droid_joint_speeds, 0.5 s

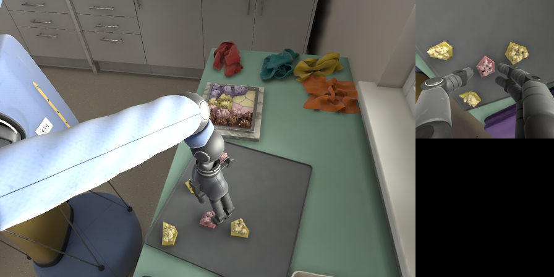R joints 142 43 -141 120 -63 25 -149, 655 -319 76, 0 0 -100, 58 -82 0, 49, tips 0 -37 177, 15 35 178, -15 35 178. Torso joints 465. Base. Camera 634 -766 835, 3 69 -73, 100 -8 -3

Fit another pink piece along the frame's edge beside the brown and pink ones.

[-0.12, 0.10, 0.13, 0.02, -0.09, -0.10, -0.11, 0.68, 0.000, 0.000, 0.000, 0.000, 0.000, 0.000, 0.000, 0.000, 0.000, 0.003, 0.000, 0.000, 0.000]
